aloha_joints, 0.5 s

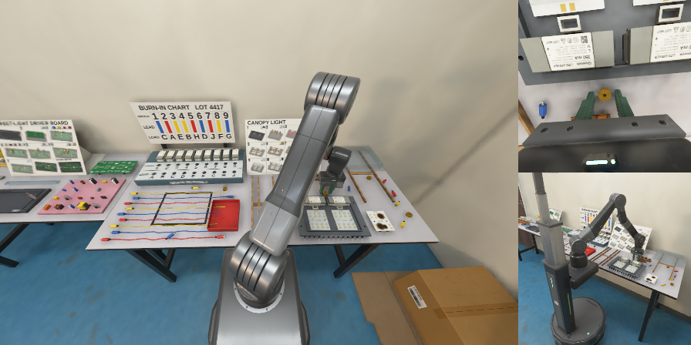R joints 33 53 84 0 44 -33, 464 -339 25, 0 0 -100, 0 100 0, 36. Torso joints 465. Base. Head 0 45. Camera -87 -2 709, 71 0 -71, 0 -100 0
[0.573, 0.920, 1.465, 0.001, 0.759, -0.573, 0.33, 0.465, 0.000, 0.000, 0.000, -0.001, 0.784]

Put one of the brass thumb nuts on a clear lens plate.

[0.572, 0.937, 1.464, 0.002, 0.743, -0.573, 0.13, 0.465, 0.000, 0.000, 0.000, -0.002, 0.784]
